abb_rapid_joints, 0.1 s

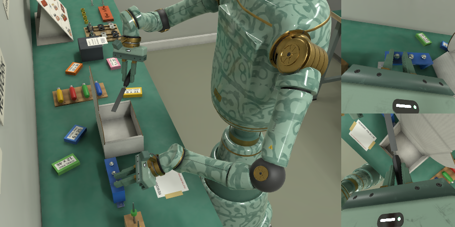R joints 47 36 -42 116 104 -120 -140, 439 -143 242, 18 30 -94, 86 -52 0, 18. L joints 33 37 -70 92 -16 -47 -80, 545 169 75, 89 -17 -42, -18 -98 1, 23. Torso joints 430. Base. Camera 616 898 984, -24 -72 -65, -96 29 3
T_ROB_R: MoveAbsJ [47.4,36.4,-42.2,116.2,103.6,-120.3,-140.2], vmax, fine, tool0;
T_ROB_R: g_MoveTo 18.4;
T_ROB_L: MoveAbsJ [33.3,37.2,-69.6,92.1,-16.3,-47.2,-79.9], vmax, fine, tool0;
T_ROB_L: g_MoveTo 23.1;
Set_torso [430.4];
Set_base [0.0,0.0,0.0];

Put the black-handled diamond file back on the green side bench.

T_ROB_R: g_MoveTo 0.0;
T_ROB_L: MoveAbsJ [33.3,37.3,-69.6,92.2,-16.3,-47.1,-79.8], vmax, fine, tool0;
